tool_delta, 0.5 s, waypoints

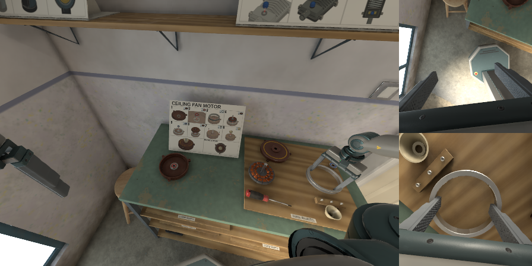R 606 674 369, 0 100 0, -46 0 89, 107. L -360 314 124, 0 100 0, 96 0 29, 128. Base. Camera 1592, 0 70 71, 100 0 0

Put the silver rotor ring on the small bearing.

R567546401500500501521 L499499500500500500500 B500500500
